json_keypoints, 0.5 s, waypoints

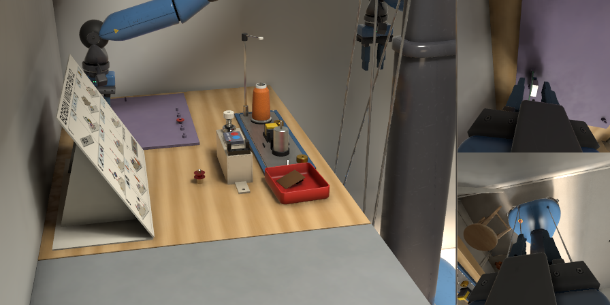R 242 -38 912, 0 0 -100, -8 -100 0, 36. L 175 790 870, 1 7 -100, -11 -99 -7, 37. Base. Camera -1480 857 1480, 88 -23 -41, -26 -97 -3
{"right": {"points": [242.6, -38.0, 1032.1, 244.7, -9.9, 912.1, 240.3, -66.1, 912.1]}, "left": {"points": [173.3, 782.3, 989.4, 171.5, 761.9, 867.8, 177.9, 818.5, 871.6]}, "base": [0.0, 0.0, 0.000]}

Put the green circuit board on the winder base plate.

{"right": {"points": [242.7, -38.4, 1032.1, 244.7, -9.9, 912.2, 240.3, -66.1, 912.0]}, "left": {"points": [173.4, 782.1, 989.3, 172.0, 765.8, 867.9, 177.5, 814.4, 871.2]}, "base": [-0.1, -0.2, -0.001]}
